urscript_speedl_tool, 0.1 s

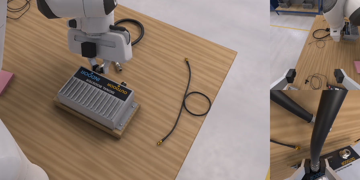R -82 705 549, 3 84 -54, 83 -32 -46, 19. L -325 468 822, 74 66 -12, -24 9 -97, 80. Camera 1553, 2 83 56, 100 -2 0

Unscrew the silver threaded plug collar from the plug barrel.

speedl(in_tool([0.000, 0.011, 0.006, 1.55, 0.00, -0.80]), a=5) # right
rq_move(254) # right
speedl(in_tool([0.001, 0.001, 0.001, 0.00, 0.00, 0.00]), a=5) # left
rq_move(0) # left
